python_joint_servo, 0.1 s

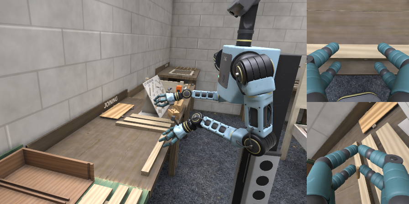R joints -34 18 18 119 38 -21 122, 454 -376 946, 93 -1 -36, -27 -68 -68, 0, tips 19 -7 130, 19 7 130, -19 10 128, -19 -10 128. L joints -19 2 -49 104 -49 -53 141, 364 -36 847, 76 -13 -64, -17 -99 0, 60, tips 19 39 131, 19 -37 131, -19 -38 131, -19 37 131. Torso joints 795. Base. Camera 334 948 1376, 10 -95 -31, -99 -12 4
right.servo_j([-0.601, 0.321, 0.311, 2.083, 0.667, -0.362, 2.137])
right.gripper.move(0.000)
right.move_thumb(0.019, -0.007, 0.130)
right.move_index(0.019, 0.007, 0.130)
right.move_middle(-0.019, 0.010, 0.128)
right.move_ring(-0.019, -0.010, 0.128)
left.servo_j([-0.325, 0.036, -0.862, 1.809, -0.864, -0.923, 2.470])
left.gripper.move(0.060)
left.move_thumb(0.019, 0.039, 0.131)
left.move_index(0.019, -0.037, 0.131)
left.move_middle(-0.019, -0.038, 0.131)
left.move_ring(-0.019, 0.037, 0.131)
torso.move(0.795)
base.move(0.000, 0.000, 0.000)

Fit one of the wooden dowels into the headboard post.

right.servo_j([-0.411, 0.557, 0.123, 1.956, 0.904, -0.430, 2.138])
right.move_thumb(0.019, -0.006, 0.129)
right.move_index(0.019, 0.005, 0.129)
right.move_middle(-0.019, 0.004, 0.126)
right.move_ring(-0.019, -0.004, 0.126)
left.gripper.move(0.069)
left.move_thumb(0.019, 0.043, 0.131)
left.move_index(0.019, -0.043, 0.131)
left.move_middle(-0.019, -0.044, 0.131)
left.move_ring(-0.019, 0.043, 0.131)
